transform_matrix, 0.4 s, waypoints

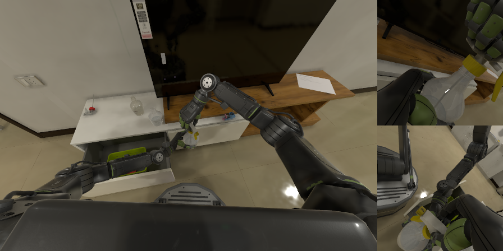R 439 4 628, 3 0 -100, -66 75 -1, 14, tips 16 31 124, 21 61 125, 4 58 125, -13 56 122, -28 58 109. L 440 -6 491, 13 -93 -34, -99 -14 1, 68, tips 15 -4 124, 21 -88 125, 4 -88 125, -13 -87 122, -28 -89 109. Base. Camera 93 3 1139, 57 2 -82, 4 -100 0
right matrix: -0.754 -0.657 0.027 0.439 -0.657 0.754 0.004 0.004 -0.023 -0.015 -1.000 0.628; gripper: 0.014; thumb: 0.016 0.031 0.124; index: 0.021 0.061 0.125; middle: 0.004 0.058 0.125; ring: -0.013 0.056 0.122; little: -0.028 0.058 0.109
left matrix: 0.052 -0.991 0.126 0.440 -0.334 -0.136 -0.933 -0.006 0.941 0.007 -0.338 0.491; gripper: 0.068; thumb: 0.015 -0.004 0.124; index: 0.021 -0.088 0.125; middle: 0.004 -0.088 0.125; ring: -0.013 -0.087 0.122; little: -0.028 -0.089 0.109
base: 0.000 0.000 0.000

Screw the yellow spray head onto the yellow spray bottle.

right matrix: -0.754 -0.656 0.027 0.439 -0.657 0.754 0.004 0.004 -0.023 -0.015 -1.000 0.618; gripper: 0.000; thumb: 0.016 0.056 0.115; index: 0.020 0.047 0.120; middle: 0.005 0.049 0.120; ring: -0.012 0.053 0.121
left gripper: 0.053; thumb: 0.016 -0.030 0.122; index: 0.021 -0.075 0.125; middle: 0.004 -0.081 0.124; ring: -0.013 -0.084 0.122; little: -0.027 -0.090 0.109
